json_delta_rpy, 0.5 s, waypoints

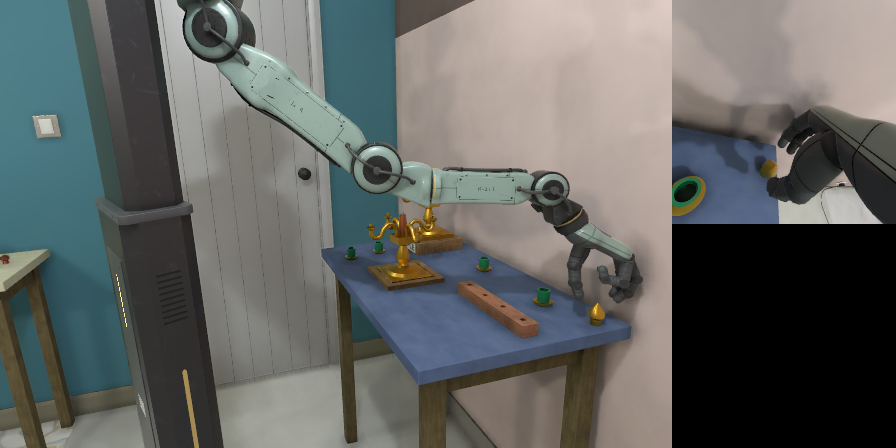R 646 -510 76, 0 0 -100, 67 -74 0, 52, tips 20 20 148, 30 92 150, 8 91 150, -13 48 79. Base. Camera -294 -857 470, 58 78 -25, 80 -60 -5

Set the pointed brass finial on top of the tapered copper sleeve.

{"arm": {"position": {"x": -0.8, "y": -1.2, "z": -42.9}, "rotation": {"roll": 0.1, "pitch": 0.1, "yaw": 0.0}, "grip": 0.30, "thumb": {"thumb_x": 0.1, "thumb_y": 7.7, "thumb_z": 0.0}, "index": {"index_x": 0.0, "index_y": -11.7, "index_z": 0.0}, "middle": {"middle_x": 0.0, "middle_y": -10.0, "middle_z": 0.0}, "ring": {"ring_x": -0.5, "ring_y": 0.1, "ring_z": 0.2}}}
